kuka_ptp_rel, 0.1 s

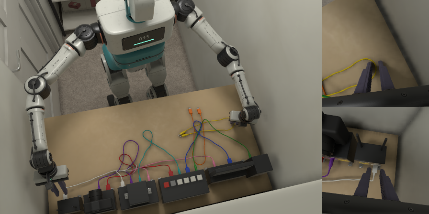R joints 89 59 -90 53 89 -66 3, 622 -565 920, 39 -6 -92, -16 -99 0, 25. L joints 73 27 -63 40 63 -100 161, 584 358 837, -16 8 -98, 47 88 0, 19. Torso joints 344. Base. Camera 867 -264 2255, -33 18 -93, 37 93 5

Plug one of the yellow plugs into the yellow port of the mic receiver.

R: PTP_REL {A1 -0.01, A2 -0.03, A3 0.00, A4 -0.06, A5 0.02, A6 0.00, A7 -0.03}
L: PTP_REL {A1 -0.01, A2 -0.10, A3 -0.02, A4 -0.19, A5 -0.03, A6 0.09, A7 -0.07}
